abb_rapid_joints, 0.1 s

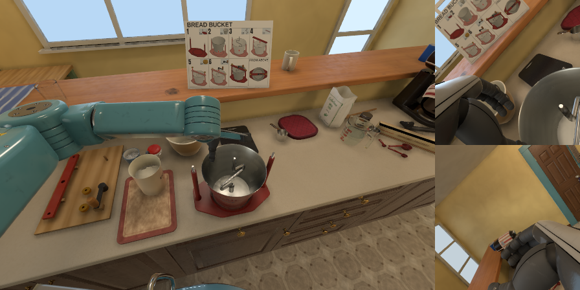R joints 115 78 -92 125 23 -88 161, 506 -446 582, 99 0 -14, 0 -100 0, 40, tips 15 19 124, 21 74 125, 4 74 125. L joints 81 23 -86 111 44 -96 93, 461 53 254, 0 -1 -100, -99 -14 0, 52, tips 15 -14 125, 24 -80 125, 7 -81 125. Torso joints 484. Base. Head 5 46. Camera 104 7 643, 70 6 -72, 8 -100 0
T_ROB_R: MoveAbsJ [115.2,77.6,-92.4,125.4,23.3,-88.5,161.1], vmax, fine, tool0;
T_ROB_R: g_MoveTo 40.3;
T_ROB_R: Set_thumb [15.3,19.1,123.9];
T_ROB_R: Set_index [20.8,74.5,125.5];
T_ROB_R: Set_middle [3.8,74.3,125.1];
T_ROB_L: MoveAbsJ [81.4,22.8,-85.7,111.1,44.3,-96.0,92.8], vmax, fine, tool0;
T_ROB_L: g_MoveTo 51.7;
T_ROB_L: Set_thumb [14.7,-13.7,124.8];
T_ROB_L: Set_index [24.2,-80.1,125.4];
T_ROB_L: Set_middle [6.5,-80.6,125.4];
Set_torso [484.4];
Set_base [0.0,0.0,0.0];
Set_head [4.7,45.8];

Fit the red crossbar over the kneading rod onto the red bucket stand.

T_ROB_R: MoveAbsJ [115.3,77.5,-92.4,125.4,23.4,-88.6,161.0], vmax, fine, tool0;
T_ROB_R: Set_thumb [15.3,20.0,123.9];
T_ROB_R: Set_index [20.8,74.3,125.4];
T_ROB_R: Set_middle [3.8,74.7,125.2];
T_ROB_L: MoveAbsJ [81.1,30.0,-84.9,115.0,45.7,-102.6,100.9], vmax, fine, tool0;
T_ROB_L: g_MoveTo 54.5;
T_ROB_L: Set_thumb [14.6,-12.0,124.8];
T_ROB_L: Set_index [24.2,-81.3,125.3];
T_ROB_L: Set_middle [6.5,-81.7,125.4];
Set_base [0.1,0.0,0.0];
